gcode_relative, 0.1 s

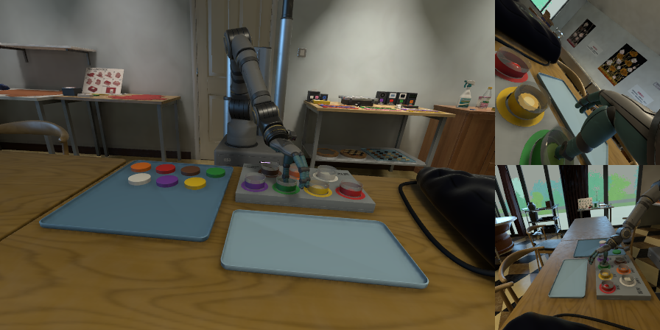R 551 181 61, 34 15 -93, 84 39 37, 69, tips 11 -1 105, 20 81 105, 6 80 105. Base. Camera 1076 102 299, -93 -6 -36, -9 100 4

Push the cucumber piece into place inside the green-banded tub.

G91 G1 X0.2 Y0.8 Z0.9 A0.0 B0.0 C0.0 S70.9
